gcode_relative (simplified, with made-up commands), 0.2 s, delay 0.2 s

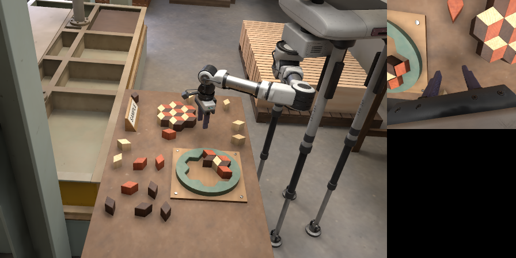R 672 140 92, 0 1 -100, 6 -100 -1, 50. Base. Camera 1164 1357 1020, -28 -75 -59, -95 29 9

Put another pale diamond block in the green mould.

G91 G1 X-6.0 Y-47.4 Z-0.1 A0.2 B0.3 C5.5 S49.6
